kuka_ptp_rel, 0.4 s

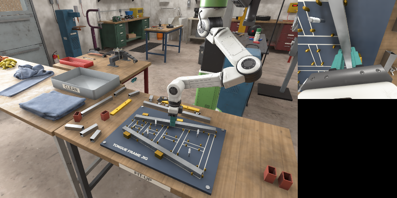R joints -50 72 129 126 130 73 -11, 670 -61 36, 0 0 -100, -98 -19 0, 25. Torso joints 540. Base. Camera 1439 200 658, -76 -42 -50, -48 88 -1

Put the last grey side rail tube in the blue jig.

PTP_REL {A1 -0.04, A2 -0.21, A3 0.23, A4 -0.46, A5 0.17, A6 -0.51, A7 0.40}
GRIP(41.8)
